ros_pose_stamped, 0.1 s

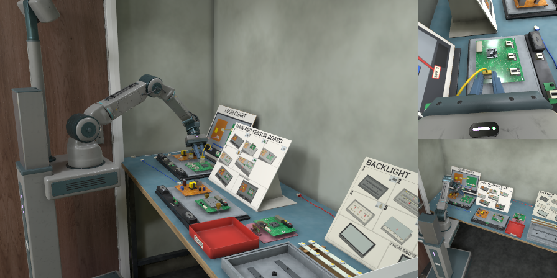R 649 -10 881, -10 -68 -73, -99 15 1, 19. Base. Camera -392 -1655 1431, 54 81 -23, 83 -55 0
pose: {position: {x: 0.6494, y: -0.0103, z: 0.8813}, orientation: {x: 0.609, y: -0.703, z: 0.239, w: 0.281}}
gripper: {position: 0.0189}
base: {forward: 0.0000, left: 0.0000, turn_left: 0.000}

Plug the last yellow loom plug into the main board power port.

pose: {position: {x: 0.6494, y: -0.0103, z: 0.8682}, orientation: {x: 0.610, y: -0.703, z: 0.236, w: 0.280}}
gripper: {position: 0.0000}
